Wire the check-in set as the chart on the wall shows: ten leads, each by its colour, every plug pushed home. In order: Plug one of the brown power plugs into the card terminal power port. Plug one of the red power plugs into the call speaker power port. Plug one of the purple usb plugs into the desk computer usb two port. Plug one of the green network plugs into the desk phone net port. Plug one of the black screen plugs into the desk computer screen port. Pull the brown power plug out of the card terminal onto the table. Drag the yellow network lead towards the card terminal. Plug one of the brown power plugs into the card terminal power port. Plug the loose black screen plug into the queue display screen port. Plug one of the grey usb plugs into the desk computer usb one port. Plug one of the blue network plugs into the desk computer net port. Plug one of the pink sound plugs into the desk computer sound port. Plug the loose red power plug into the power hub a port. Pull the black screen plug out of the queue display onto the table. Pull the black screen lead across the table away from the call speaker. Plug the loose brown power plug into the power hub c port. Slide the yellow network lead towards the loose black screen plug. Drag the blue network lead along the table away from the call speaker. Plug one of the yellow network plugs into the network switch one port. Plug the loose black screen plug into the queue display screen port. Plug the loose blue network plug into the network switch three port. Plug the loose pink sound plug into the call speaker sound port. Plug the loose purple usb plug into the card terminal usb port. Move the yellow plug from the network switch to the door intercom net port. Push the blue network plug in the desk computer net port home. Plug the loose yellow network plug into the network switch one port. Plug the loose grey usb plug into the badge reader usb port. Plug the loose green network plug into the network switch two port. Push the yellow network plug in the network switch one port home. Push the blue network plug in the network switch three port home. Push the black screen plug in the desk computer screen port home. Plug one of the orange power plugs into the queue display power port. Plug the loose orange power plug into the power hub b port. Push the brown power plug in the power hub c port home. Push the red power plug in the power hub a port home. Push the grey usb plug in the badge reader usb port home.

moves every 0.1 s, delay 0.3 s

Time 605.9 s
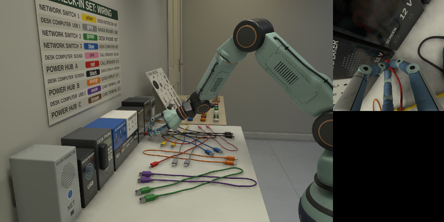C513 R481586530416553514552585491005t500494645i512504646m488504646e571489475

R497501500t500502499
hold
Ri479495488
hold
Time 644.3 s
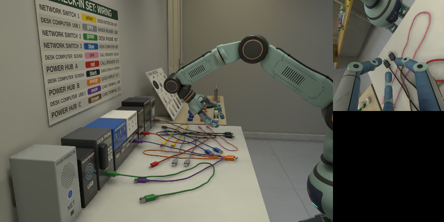C513 R555577533573567489434574511035t500475647i522513647m478513647e581500504

hold
hold
hold
R507508501500503500500
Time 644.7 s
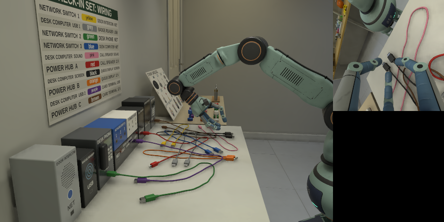C513 R557579533573567485434574513035t500475647i522513647m478513647e581501506

R513516501500506500500
R514518501500507500500
R512516500500506500500
R511513499500505500500
R509510499500503500500
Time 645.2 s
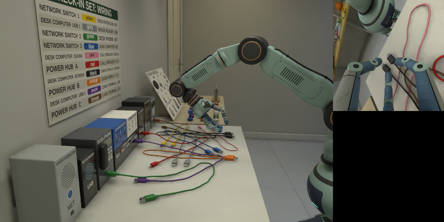C513 R560584534572567481435574517035t500475647i522513647m478513647e582501508

R506506499
R504503499t500506500i496497500m505497500
R502503499
R501503500t500506500i496498500m505497500
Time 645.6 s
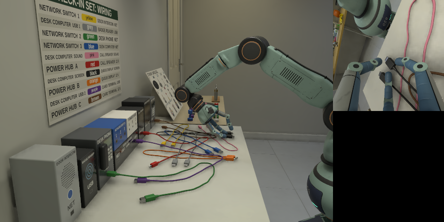C513 R565589533571567477437575521035t500475647i522513647m478513647e583501509

R500504500t500506500i495498500m505497500
R500504500t500506500m505498500
R501504500t500506500i500502500m501501500
R501505500t500506500i500503500
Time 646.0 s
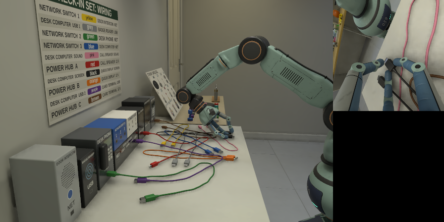C513 R565590533571567477437575521022t500482647i518509646m483508647e583501509

Rt500506500
R501505500t500506500
Rt500503498i497503500m504502499
Rt500508495i490499497m511498496
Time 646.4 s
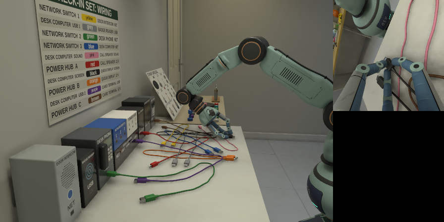C513 R565591533571567477436574521015t500489647i518506646m484505646e582501509

hold
Rt500509496i489499497m511498496
Rt500509496i488499496m512498496
Rt500510495i487498495m513497495
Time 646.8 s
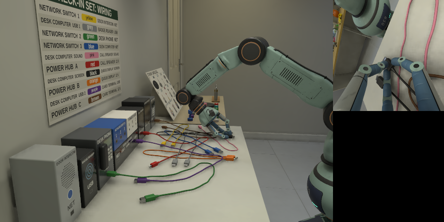C513 R565591533571567476437574521013t500491646i518504645m485504645e582501509

Rt500511495i486498495m514497494
Rt500511494i485497494m515496493
Rt500512493i484496493m516495492
hold
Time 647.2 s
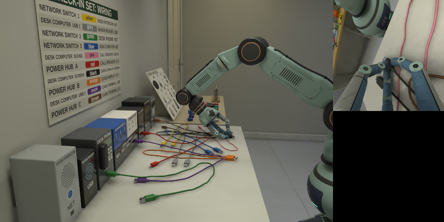C513 R565591533571567477437575521012t500492646i517504645m485504646e582501509

Rt500513493i483496492m517495491
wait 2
R500500500
R500495499501501501500
R498485496500504500500
R496476491500508500500
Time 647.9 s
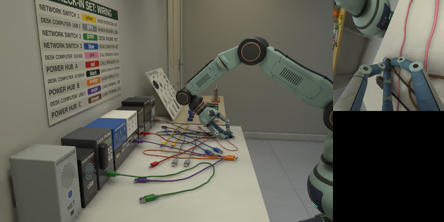C513 R565591533571566476437575521010t500493646i517505645m486504645e582501509

R493471484499514500500
R490469475498521499500
R486470467498527499500
R483472461498530499500
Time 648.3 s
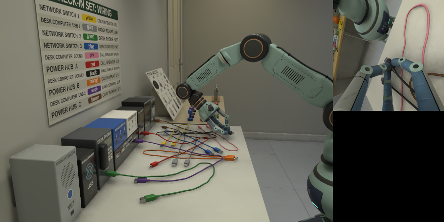C513 R563582528567567468439574528009t500497644i517506646m486505646e585497508

R481476457497531499500
R480481454497532499500
R479487454497532499500
R479493453497532500500
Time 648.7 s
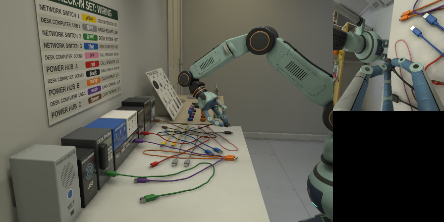C513 R556570511548565441457576549009t500497644i517506646m486505646e591490506

R478499452497533500500
R478503452497533500500
R477508454497532500500
R476512455498532500500
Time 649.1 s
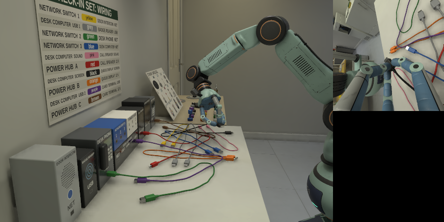C513 R545566490516562423484578560009t500497644i517506646m486505646e598481499

R475515456498533499500
R474516459498532499500
R474515466498531500500
R474512474499529499500
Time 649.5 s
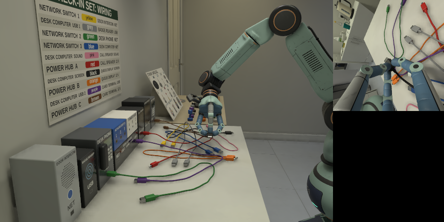C513 R534571470479559422513581558009t500497644i517506646m486505646e604475491

R471507487504522496500
R467504499508516492500
R465503510511516490500
R466504518512519491500
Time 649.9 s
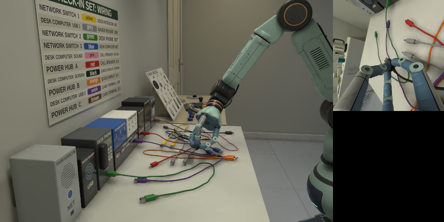C513 R521576460452560436537580548009t500497644i517506646m486506646e606473485

R468505522511522493500
R471505524510523495500
R473505524509524498500
R475506523507525500500
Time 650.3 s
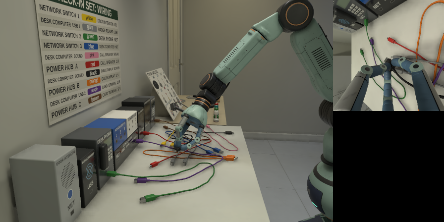C513 R506578467447575460560566545009t500497644i517506646m486506646e604474483

R478506521505523503500
R480506519504521505500
R483506517502519506500
R484506515501517507500
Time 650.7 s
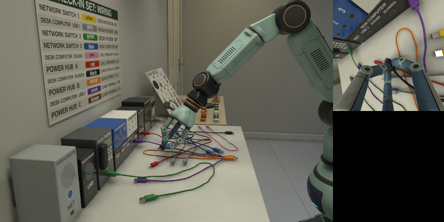C513 R494580479437577490574563525009t500497644i517506646m486506646e600476481

R485506513500516508500
R485506511499514510500
R486505510497512511500
R486505508496510511500
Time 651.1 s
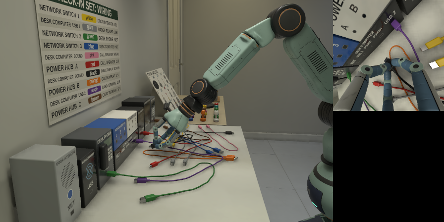C513 R486583486429570508571570506009t500497644i517506646m486506646e596480480

R487505507496509510500
R488504505496507509500
R487503504497504505500
R486502504499501502500
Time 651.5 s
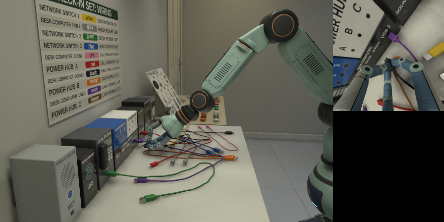C513 R481584489422561514560579494009t500497644i517506646m486506646e590484480

R490501503
hold
hold
hold
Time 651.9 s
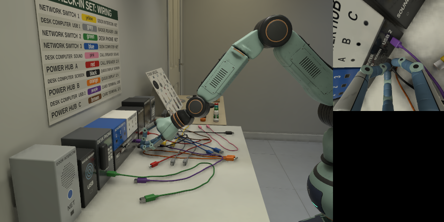C513 R475585491419557515556582490009t500497644i517506646m486506646e587487480

R499498501500501501500
R498497502
R498497502501501500500
R497498502501501500500
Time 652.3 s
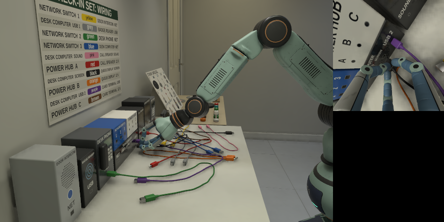C513 R475585491419557515556582490009t500497644i517506646m486506646e587487480

R496500500
R496503499
R497503499
R497503499
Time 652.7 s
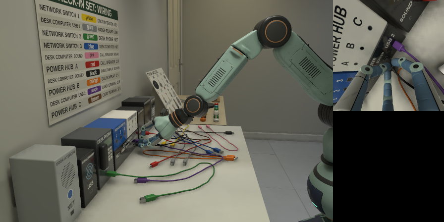C513 R474584492419556517555583490009t500497644i517506646m486506646e586487480

R497502499
hold
R497500500
hold
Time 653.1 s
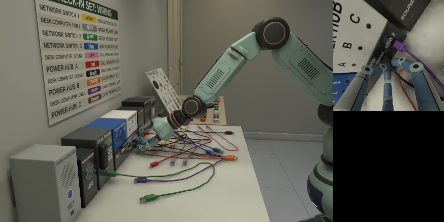C513 R473585492419556517555583489008t500497644i517506646m486506646e585489480

R497500501
Rt500506496i482493491m517492490
R498500500
hold
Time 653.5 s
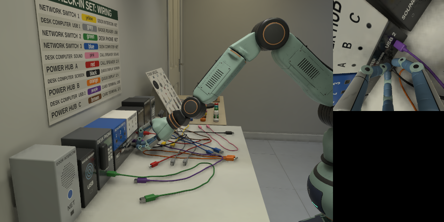C513 R472585492419556517555583490008t500498644i517507646m486506646e585489480

Rt500508495i480491489m520490488
Rt500513492i474488484m526487483
R497500501t500514491i473487483m526487482
R496500501
